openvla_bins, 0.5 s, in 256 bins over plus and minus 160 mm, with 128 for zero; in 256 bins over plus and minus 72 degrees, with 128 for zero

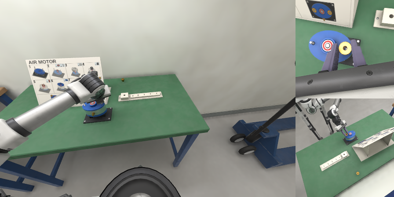R -264 0 584, -30 22 93, 87 -34 36, 26. Camera 545, 0 -73 -69

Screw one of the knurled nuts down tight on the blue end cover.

128 135 135 128 128 128 1
